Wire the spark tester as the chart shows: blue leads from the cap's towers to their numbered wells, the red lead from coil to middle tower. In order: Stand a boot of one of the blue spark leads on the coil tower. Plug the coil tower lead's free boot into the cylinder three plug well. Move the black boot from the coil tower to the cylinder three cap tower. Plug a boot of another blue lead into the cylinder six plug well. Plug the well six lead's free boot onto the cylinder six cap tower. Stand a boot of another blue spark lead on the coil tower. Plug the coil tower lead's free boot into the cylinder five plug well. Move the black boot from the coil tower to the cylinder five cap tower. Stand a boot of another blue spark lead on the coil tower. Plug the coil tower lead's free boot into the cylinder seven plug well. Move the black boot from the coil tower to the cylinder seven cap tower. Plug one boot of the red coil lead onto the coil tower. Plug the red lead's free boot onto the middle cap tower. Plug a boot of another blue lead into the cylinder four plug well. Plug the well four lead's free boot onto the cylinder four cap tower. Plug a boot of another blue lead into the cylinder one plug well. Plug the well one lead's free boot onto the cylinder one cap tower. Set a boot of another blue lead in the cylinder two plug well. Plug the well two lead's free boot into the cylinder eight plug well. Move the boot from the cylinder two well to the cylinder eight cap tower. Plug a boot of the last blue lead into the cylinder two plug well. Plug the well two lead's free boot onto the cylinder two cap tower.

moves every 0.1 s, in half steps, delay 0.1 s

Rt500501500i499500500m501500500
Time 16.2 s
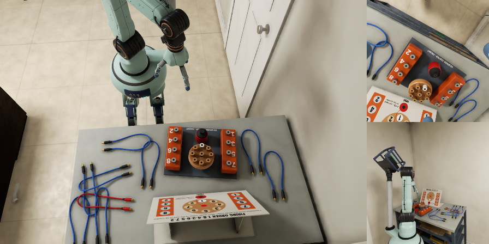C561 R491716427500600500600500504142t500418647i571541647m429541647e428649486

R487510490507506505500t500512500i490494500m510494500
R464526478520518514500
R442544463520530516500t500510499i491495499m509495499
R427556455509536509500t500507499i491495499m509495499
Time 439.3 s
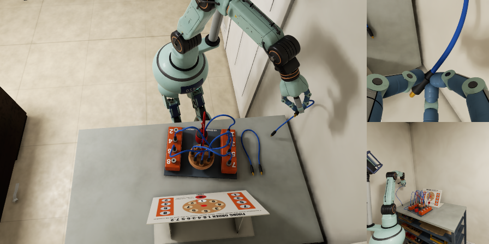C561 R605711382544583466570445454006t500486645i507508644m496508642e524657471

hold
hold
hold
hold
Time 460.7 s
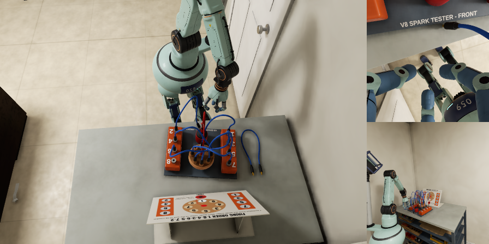C561 R534777426486599494425494566034t500475647i522513647m478512647e514652481

R499508470507470509500
R492514457511460511500
R481518454513454511500
R466526460515454510500
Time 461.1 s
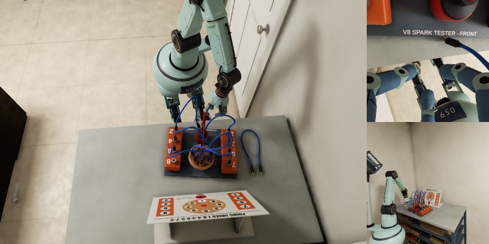C561 R533779419481598496413485547034t500475647i522513647m478512647e517654475

R453532467515458508500
R452538479510470505500
R455544489506480505500
R464542496502490502500
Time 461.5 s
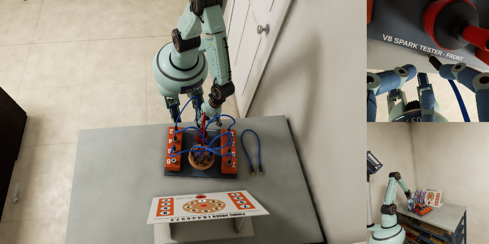C561 R523787413477597500405477520034t500475647i522513647m478512647e518659465

R474540499
R482534502
R490524503
R496512502
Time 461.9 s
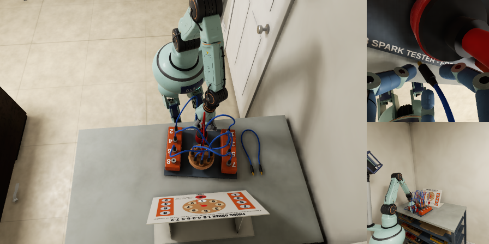C561 R518795413476597500404477517034t500475647i522513647m478512647e519662459

hold
hold
hold
R494502499499498490500t500504499i495497498m506497498
R490504499498498482500t500515494i482489491m518489491
